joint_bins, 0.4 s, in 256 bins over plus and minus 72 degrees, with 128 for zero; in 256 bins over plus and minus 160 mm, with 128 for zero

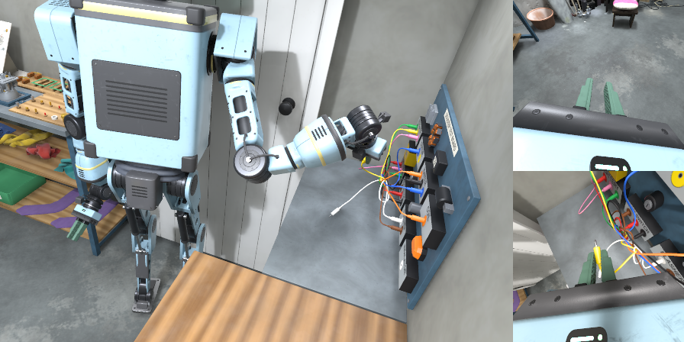R joints -40 12 106 109 78 -93 -37, -88 -682 1030, 50 -32 -80, -52 -85 1, 10. L joints 17 12 -117 25 92 -58 -2, -120 326 504, -80 26 -55, 42 89 -19, 22. Torso joints 512. Base. Camera -1047 -377 1598, 82 2 -58, 10 -99 11

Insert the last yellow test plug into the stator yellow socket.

140 123 127 148 98 138 170 1 128 128 128 127 128 128 127 51 128 128 128 128
